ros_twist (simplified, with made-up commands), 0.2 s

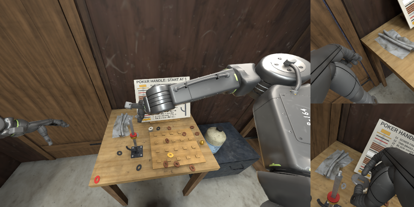R 462 -10 293, 4 35 -94, 100 -7 2, 11, tips 14 22 90, 14 55 92, 5 38 53, -8 35 48, -18 34 43. L 521 371 201, -9 -33 -94, -97 26 0, 81, tips 13 10 103, 18 -89 104, 3 -90 105, -11 -90 102, -24 -88 86. Base. Camera 138 -16 621, 76 -16 -62, -21 -98 0

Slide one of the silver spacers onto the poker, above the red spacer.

right_twist: {linear: {x: 0.001, y: 0.030, z: 0.001}, angular: {x: 0.00, y: 0.00, z: 0.00}}
right_gripper: {position: 0.000}
right_thumb: {thumb_x: 0.000, thumb_y: 0.000, thumb_z: 0.000}
right_index: {index_x: 0.000, index_y: 0.000, index_z: 0.000}
right_middle: {middle_x: 0.000, middle_y: 0.000, middle_z: 0.000}
right_ring: {ring_x: 0.000, ring_y: 0.000, ring_z: 0.000}
right_little: {little_x: 0.000, little_y: 0.000, little_z: 0.000}
left_twist: {linear: {x: 0.000, y: 0.000, z: 0.000}, angular: {x: 0.00, y: 0.00, z: 0.00}}
left_gripper: {position: 0.081}
left_thumb: {thumb_x: 0.000, thumb_y: 0.000, thumb_z: 0.000}
left_index: {index_x: 0.000, index_y: 0.000, index_z: 0.000}
left_middle: {middle_x: 0.000, middle_y: 0.000, middle_z: 0.000}
left_ring: {ring_x: 0.000, ring_y: 0.000, ring_z: 0.000}
left_little: {little_x: 0.000, little_y: 0.000, little_z: 0.000}
cmd_vel: {linear: {x: 0.000, y: 0.000}, angular: {z: 0.00}}
